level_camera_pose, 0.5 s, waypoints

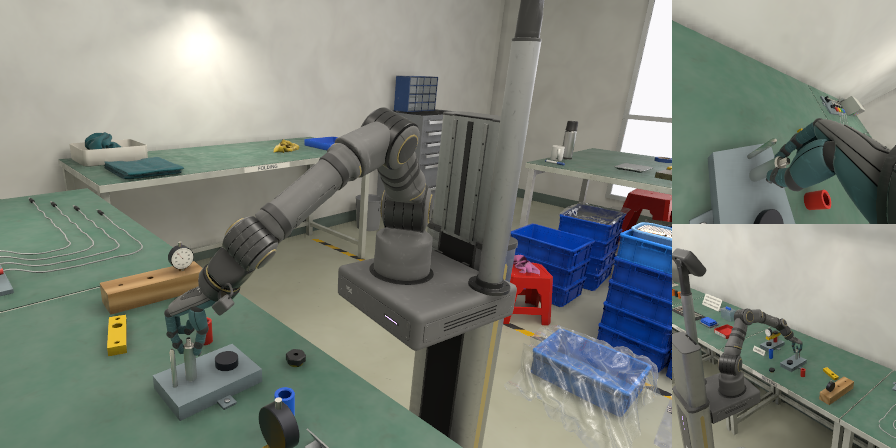R -224 438 653, 0 100 0, -98 0 22, 6, tips 12 26 105, 15 50 106, 5 38 58. Base. Camera 1324, 1 32 95, 100 -3 0
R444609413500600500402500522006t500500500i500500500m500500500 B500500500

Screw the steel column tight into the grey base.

R444610413500600500402500522013t501496499i499505500m500500499
